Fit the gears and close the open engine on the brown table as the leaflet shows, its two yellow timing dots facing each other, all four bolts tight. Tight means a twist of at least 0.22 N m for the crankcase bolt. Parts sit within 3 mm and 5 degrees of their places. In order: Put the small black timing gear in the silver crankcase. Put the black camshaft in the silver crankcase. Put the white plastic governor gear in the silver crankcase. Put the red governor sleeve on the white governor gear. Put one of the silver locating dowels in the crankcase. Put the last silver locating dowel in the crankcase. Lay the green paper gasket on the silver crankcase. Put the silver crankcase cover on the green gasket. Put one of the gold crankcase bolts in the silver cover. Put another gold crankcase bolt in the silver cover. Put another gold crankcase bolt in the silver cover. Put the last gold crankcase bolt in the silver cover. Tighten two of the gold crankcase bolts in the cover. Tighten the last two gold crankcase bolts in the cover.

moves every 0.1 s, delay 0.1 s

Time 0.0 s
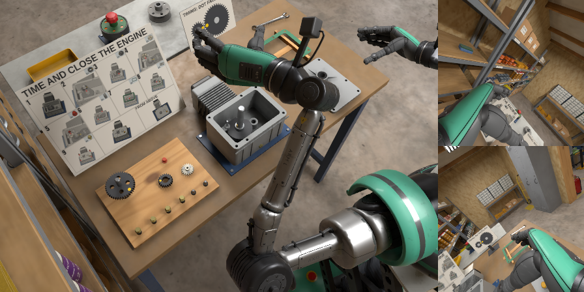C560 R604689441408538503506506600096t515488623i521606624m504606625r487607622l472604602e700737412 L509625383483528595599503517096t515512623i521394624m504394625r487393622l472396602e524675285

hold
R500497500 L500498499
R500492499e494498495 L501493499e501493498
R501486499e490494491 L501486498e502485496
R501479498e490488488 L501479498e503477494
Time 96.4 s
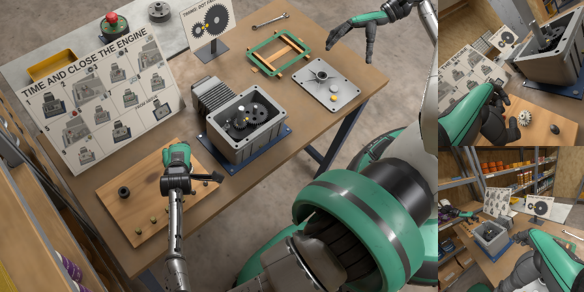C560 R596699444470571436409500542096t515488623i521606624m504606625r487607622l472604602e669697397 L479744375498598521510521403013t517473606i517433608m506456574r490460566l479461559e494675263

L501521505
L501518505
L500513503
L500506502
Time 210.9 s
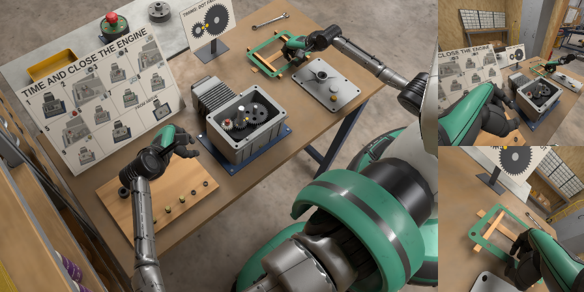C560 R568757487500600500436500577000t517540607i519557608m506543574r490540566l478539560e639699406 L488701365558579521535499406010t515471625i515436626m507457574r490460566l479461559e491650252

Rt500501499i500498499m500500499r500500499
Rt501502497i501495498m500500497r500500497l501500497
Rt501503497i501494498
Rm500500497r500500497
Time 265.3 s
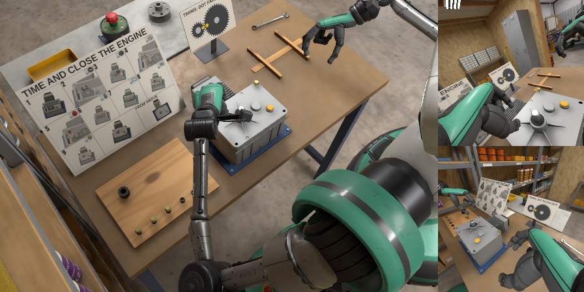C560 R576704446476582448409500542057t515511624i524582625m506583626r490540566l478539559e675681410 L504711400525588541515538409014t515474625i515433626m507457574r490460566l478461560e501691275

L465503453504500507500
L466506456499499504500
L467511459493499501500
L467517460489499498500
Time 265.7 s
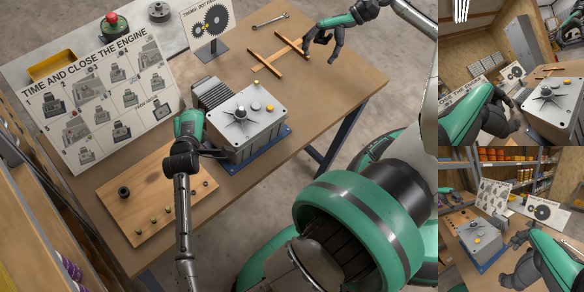C560 R576704446476582448409500542057t515511624i524582625m506583626r490540566l478539559e675681410 L492712384518588543513541410014t515474625i515433626m507457574r490460566l478461560e499681260

L467522461487499496500
L468525461487500495500
L468526462487500494500
L469525462488500493500
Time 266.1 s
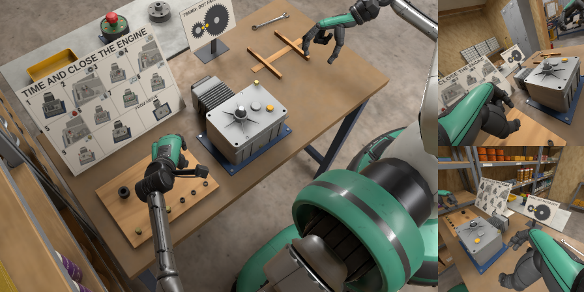C560 R576704446476582448409500542057t515511624i524582625m506583626r490540566l478539559e675681410 L479721367523593528515525404014t515474625i515433626m507457574r490460566l478461560e497671253

L469525463489500492500
L470526463489500492500
L471527466490500492500
L474526470492500492500
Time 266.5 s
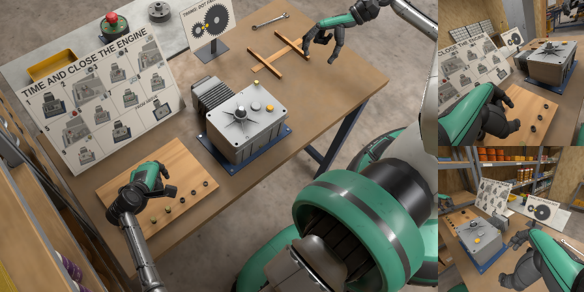C560 R576704446476582448409500542057t515511624i524582625m506583626r490540566l478539559e675681410 L468732351534593514517509402014t515474625i515433626m507457574r490460566l478461560e497671252

L481520478494500494500
L488514485496500496500
L495507493
hold
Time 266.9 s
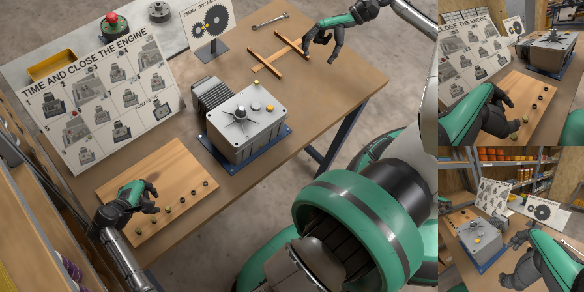C560 R576704446476582448409500542057t515511624i524582625m506583626r490540566l478539559e675681410 L461740343542590508518500402014t515474625i515433626m507457574r490460566l478461560e497675256

L500499500499500500500
hold
hold
L502503500
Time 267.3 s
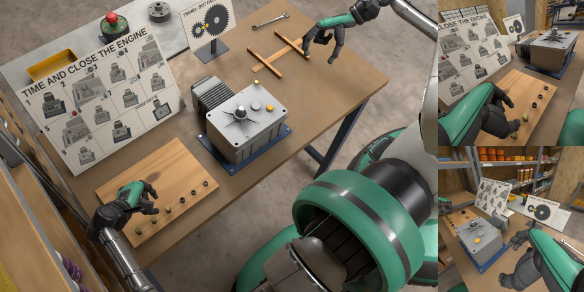C560 R576704446476582448409500542057t515511624i524582625m506583626r490540566l478539559e675681410 L461739342542590507518499402014t515474625i515433626m507457574r490460566l478461560e497675256

L505506501
L510512502
L513516502
L513518502
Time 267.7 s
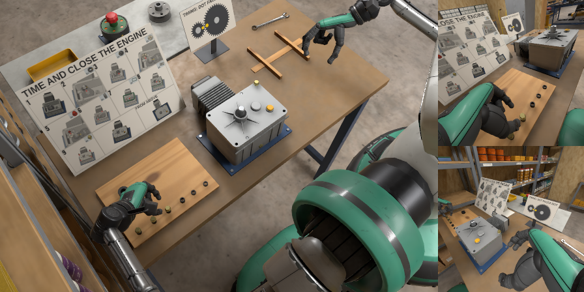C560 R576704446476582448409500542057t515511624i524582625m506583626r490540566l478539559e675681410 L464743343542590507518499402014t515474625i515433626m507457574r490460566l478461560e498676256

L510517502
L506514501
L503511501
L501507500
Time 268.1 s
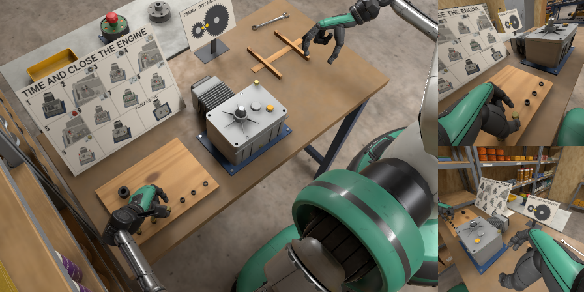C560 R576704446476582448409500542057t515511624i524582625m506583626r490540566l478539559e675681410 L467750344542590507518499402014t515474625i515433626m507457574r490460566l478461560e500679256

L500503500
hold
hold
L501500500500501501500
L501501500501501501500t500496500i500505500
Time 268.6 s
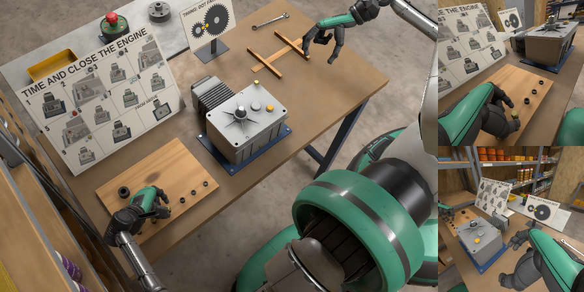C560 R576704446476582448409500542057t515511624i524582625m506583626r490540566l478539559e675681410 L467751344542590507518499402014t515474625i515433626m507457574r490460566l478461560e500680257

L501501500t500494500i500507500
Lt500494500i501507500
Lt500494500i501508500
Lt500495500i501507500
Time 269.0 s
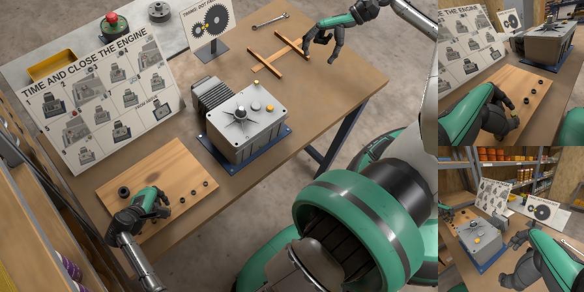C560 R576704446476582448409500542057t515511624i524582625m506583626r490540566l478539559e675681410 L468751344541591507517500401006t515469625i516439626m507456574r490460566l478461560e500680256

Lt500497499i501505498
Lt500492497i501508496m500500498r500500498l500500498
Lt501489496i502510495m500500497r500500497l501500497
Li501509497m500500497r500500497
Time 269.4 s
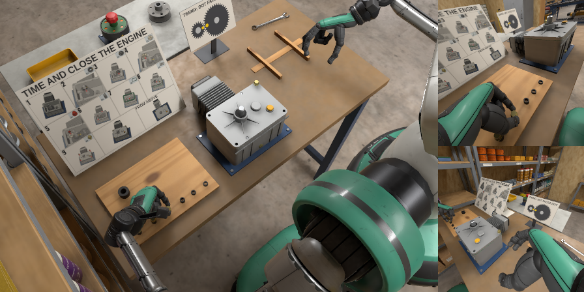C560 R576704446476582448409500542057t515511624i524582625m506583626r490540566l478539559e675681410 L468751344541591507517500401003t515467625i516443626m507456573r490460565l478461559e500680256

Lt501492498i501507498m500500497r500500497l501499497
Lt500495499i500505499m500500497r500500497
Lm500500497r500499498l500500498
Lt501495499l500500499
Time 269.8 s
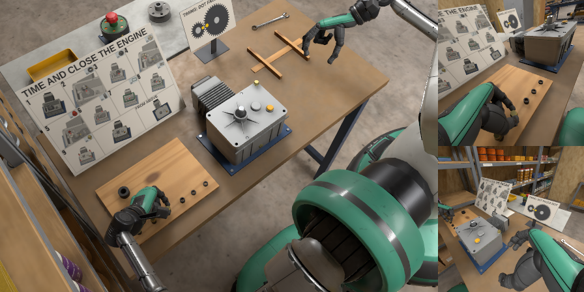C560 R576704446476582448409500542057t515511624i524582625m506583626r490540566l478539559e675681410 L468751344541591508517500401002t515467624i516443626m507456569r490460561l479460555e500680256

L500500500
L500499500
L500498500
L500495500
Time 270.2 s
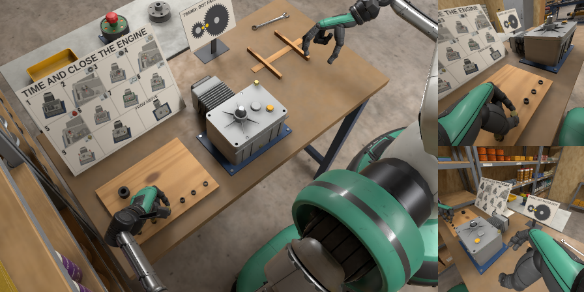C560 R576704446476582448409500542057t515511624i524582625m506583626r490540566l478539559e675681410 L468751344541591507517500401003t515467625i516443626m507456567r490459560l479460554e500680256

L500491500
L502486502e496489495
L506481504
L513476510
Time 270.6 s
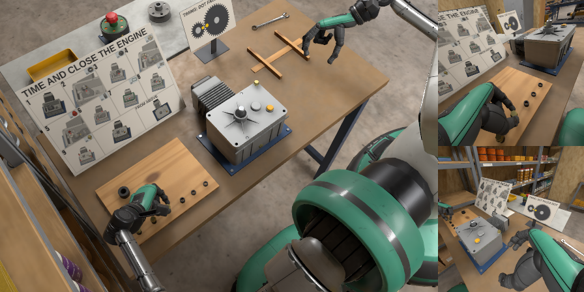C560 R576704446476582448409500542057t515511624i524582625m506583626r490540566l478539559e675681410 L468747344541591508517500401003t515467625i516443626m507456567r490459560l479460554e500678255

L521473516
L528470523
L534469527t501494498
L537469530501500500500t501493498
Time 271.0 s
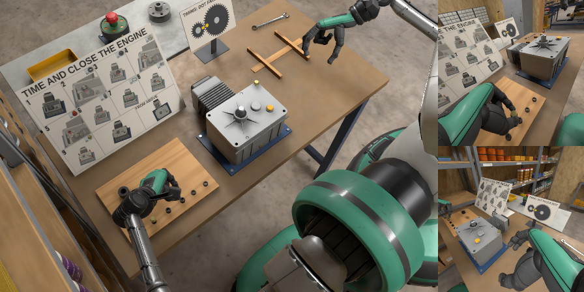C560 R576704446476582448409500542057t515511624i524582625m506583626r490540566l478539559e675681410 L479734353541591507517500401003t515467625i516443626m507456567r490459560l479460554e497671253

L537469530t501492498i501506498r500499499
L537469530t501492498i501507498m500500499l500499499
L537470529t501491497i501508497m500499498r500499498l500499498
L538473530t502490497i502509497m500500497r500499498
